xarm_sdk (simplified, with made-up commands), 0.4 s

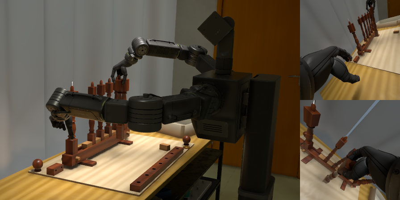R 594 -183 376, 0 0 -100, 100 3 0, 26, tips 13 19 104, 21 57 105, 6 57 106, -8 35 47, -18 35 43. L 495 361 276, -1 -39 -92, -77 59 -24, 54, tips 13 -6 105, 20 -72 106, 5 -72 105, -8 -34 55, -18 -33 50. Base. Camera -300 1483 658, 39 -90 -19, -91 -41 4
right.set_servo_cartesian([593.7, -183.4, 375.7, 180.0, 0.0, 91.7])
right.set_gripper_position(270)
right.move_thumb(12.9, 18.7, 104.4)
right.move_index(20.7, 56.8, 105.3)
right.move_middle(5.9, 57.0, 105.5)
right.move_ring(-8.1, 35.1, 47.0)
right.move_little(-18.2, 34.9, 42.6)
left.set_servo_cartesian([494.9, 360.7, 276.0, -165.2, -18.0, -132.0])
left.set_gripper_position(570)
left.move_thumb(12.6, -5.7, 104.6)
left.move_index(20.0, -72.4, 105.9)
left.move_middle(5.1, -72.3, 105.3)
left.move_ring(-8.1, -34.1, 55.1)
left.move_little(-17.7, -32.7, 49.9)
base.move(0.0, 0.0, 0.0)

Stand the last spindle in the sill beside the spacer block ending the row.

right.set_servo_cartesian([597.1, -126.5, 378.7, 176.3, -1.4, 90.9])
right.set_gripper_position(112)
right.move_thumb(13.6, 30.7, 101.6)
right.move_index(19.0, 50.2, 103.2)
right.move_middle(5.4, 51.2, 103.2)
right.move_ring(-8.2, 34.8, 47.3)
right.move_little(-17.8, 34.5, 43.3)
left.set_servo_cartesian([494.9, 360.6, 276.0, -165.2, -18.0, -132.0])
left.set_gripper_position(572)
left.move_thumb(12.7, -5.8, 104.6)
left.move_middle(5.1, -72.4, 105.3)
left.move_ring(-8.1, -34.2, 55.2)
left.move_little(-17.5, -32.7, 49.6)
base.move(0.1, -0.2, 0.0)
